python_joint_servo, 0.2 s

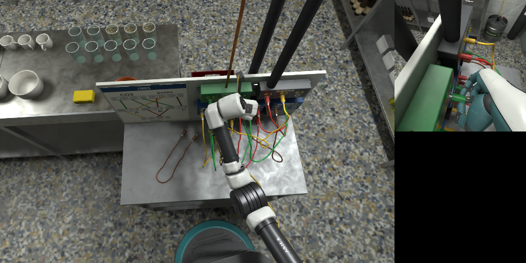R joints 59 -11 54 -37 -99 117, 672 -217 1129, 52 10 -85, -26 -93 -27, 2, tips 14 36 105, 18 59 108, 7 45 62, -10 44 56, -22 42 51. Torso joints 444. Base. Camera 271 55 2003, 35 -8 -93, -24 -97 -1
arm.servo_j([1.026, -0.197, 0.950, -0.653, -1.724, 2.039])
arm.gripper.move(0.002)
arm.move_thumb(0.014, 0.036, 0.105)
arm.move_index(0.018, 0.059, 0.108)
arm.move_middle(0.007, 0.045, 0.062)
arm.move_ring(-0.010, 0.044, 0.056)
arm.move_little(-0.022, 0.042, 0.051)
torso.move(0.444)
base.move(0.000, 0.000, 0.000)

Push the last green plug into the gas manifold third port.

arm.servo_j([1.078, -0.193, 0.841, -0.652, -1.697, 2.095])
arm.gripper.move(0.000)
arm.move_thumb(0.021, 0.055, 0.093)
arm.move_index(0.023, 0.037, 0.093)
arm.move_little(-0.021, 0.042, 0.051)
